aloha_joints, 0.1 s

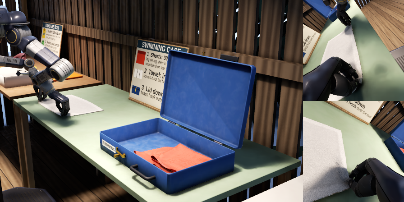R joints 56 54 -147 115 2 -95 136, 291 -201 29, 0 0 -100, 76 -65 0, 0, tips 18 45 122, 22 60 126, 4 54 125, -12 51 121, -27 53 110. L joints 106 43 -125 104 70 -61 -69, 295 184 28, 0 0 -100, -24 97 0, 0, tips 18 -44 122, 22 -60 126, 4 -56 125, -13 -52 122, -27 -53 109. Torso joints 690. Base. Camera -515 -2232 716, 55 79 -28, 82 -58 -1
[1.843, 0.758, -2.182, 1.820, 1.226, -1.057, -1.204, 0.00, 0.018, -0.044, 0.122, 0.022, -0.060, 0.126, 0.004, -0.056, 0.125, -0.013, -0.052, 0.122, -0.027, -0.053, 0.109, 0.982, 0.943, -2.558, 2.014, 0.033, -1.656, 2.370, 0.00, 0.018, 0.045, 0.122, 0.022, 0.060, 0.126, 0.004, 0.054, 0.125, -0.012, 0.051, 0.121, -0.027, 0.053, 0.110, 0.690, 0.000, 0.000, 0.000]

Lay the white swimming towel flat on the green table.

[1.819, 0.782, -2.196, 1.804, 1.250, -1.015, -1.208, 0.01, 0.018, -0.064, 0.113, 0.020, -0.042, 0.119, 0.004, -0.050, 0.122, -0.013, -0.052, 0.122, -0.027, -0.053, 0.109, 0.981, 0.934, -2.567, 1.998, 0.026, -1.647, 2.377, 0.00, 0.018, 0.064, 0.112, 0.020, 0.043, 0.119, 0.005, 0.048, 0.122, -0.012, 0.051, 0.121, -0.027, 0.053, 0.110, 0.691, 0.000, 0.000, 0.000]
